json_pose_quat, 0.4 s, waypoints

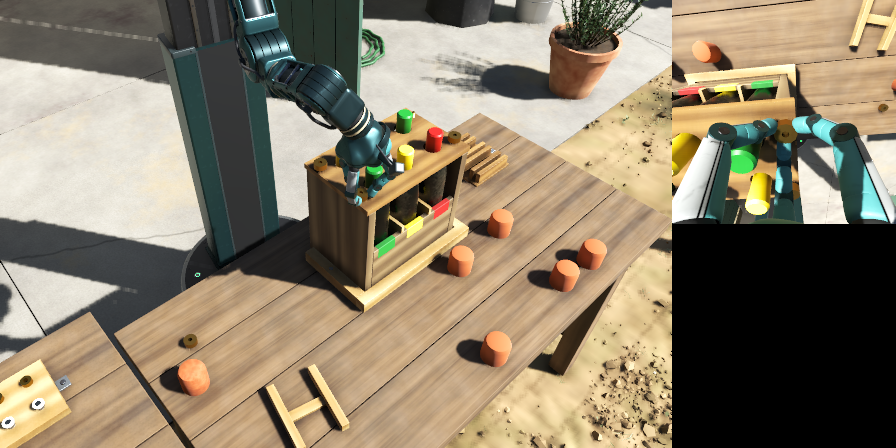R 538 41 290, 0 0 -100, -41 -91 0, 20, tips 0 -17 150, 17 10 150, -15 9 150. Base. Camera 1212 -408 1037, -60 35 -72, 51 86 0
{"arm": {"position": [0.538, 0.041, 0.290], "rotation": [0.001, 0.978, -0.209, -0.001], "gripper": 0.020, "thumb": [0.000, -0.017, 0.150], "index": [0.017, 0.010, 0.150], "middle": [-0.015, 0.009, 0.150]}, "base": [0.000, 0.000, 0.000]}

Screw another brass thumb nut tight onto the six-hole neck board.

{"arm": {"position": [0.540, 0.040, 0.292], "rotation": [-0.002, 0.929, -0.369, 0.003], "gripper": 0.005, "thumb": [0.000, 0.001, 0.139], "index": [-0.010, -0.006, 0.132], "middle": [0.010, -0.005, 0.133]}, "base": [0.000, 0.000, -0.001]}
